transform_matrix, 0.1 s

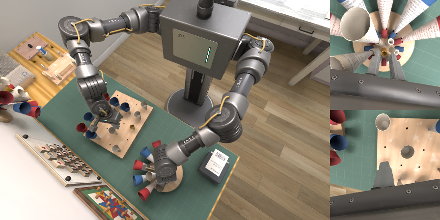R 605 -185 189, 13 14 -98, 30 -95 -10, 0. L 673 126 99, 1 -10 -99, -100 -7 0, 21. Base. Camera 665 190 925, -32 -25 -91, -49 87 -7
right matrix: 0.946 0.298 0.125 0.605 0.281 -0.950 0.138 -0.185 0.160 -0.095 -0.983 0.189; gripper: 0.000
left matrix: 0.069 -0.998 0.007 0.673 -0.992 -0.070 -0.101 0.126 0.102 0.000 -0.995 0.099; gripper: 0.021
base: 0.000 0.000 0.000

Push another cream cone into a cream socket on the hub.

right matrix: 0.939 0.342 0.031 0.620 0.341 -0.939 0.036 -0.219 0.041 -0.023 -0.999 0.183
left matrix: 0.023 -1.000 0.000 0.673 -0.994 -0.023 -0.103 0.126 0.103 0.002 -0.995 0.099
